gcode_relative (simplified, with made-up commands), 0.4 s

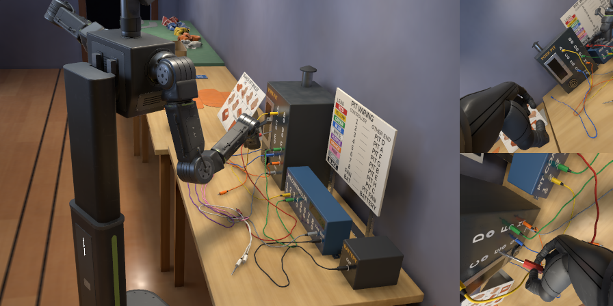R 516 -151 235, 73 67 -10, 8 -23 -97, 2, tips 15 28 90, 16 47 92, 5 37 53, -8 36 47, -18 35 43. L 401 300 353, 29 -17 -94, -82 47 -34, 13, tips 14 -22 90, 14 -58 92, 5 -37 62, -8 -34 55, -18 -33 50. Base. Camera -832 -1374 994, 64 65 -42, 73 -68 5

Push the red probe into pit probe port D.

T1 G91 G1 X17.7 Y-1.9 Z-5.6 A7.6 B3.0 C-8.9 S0.0
T2 G91 G1 X0.0 Y0.0 Z0.0 A0.0 B0.0 C0.0 S13.4
